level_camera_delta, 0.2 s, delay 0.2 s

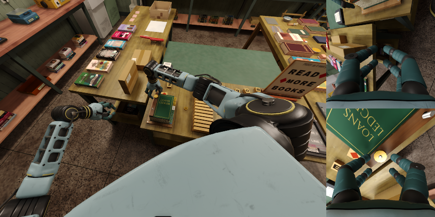R -61 618 476, 0 100 0, -80 0 -60, 41, tips 19 -29 131, 19 29 131, -19 28 131, -19 -29 131. L -300 550 303, 33 80 51, -14 57 -81, 11, tips 19 13 131, 19 -14 131, -19 -14 131, -19 14 131. Base. Head -30 60. Camera 738, 0 87 50, 100 0 0

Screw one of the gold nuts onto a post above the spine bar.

R493500483500382500501t500499500i500500500m500500500r500499500 L500500500500500500501t500500500i500500500m500500500r500500500 B500500500
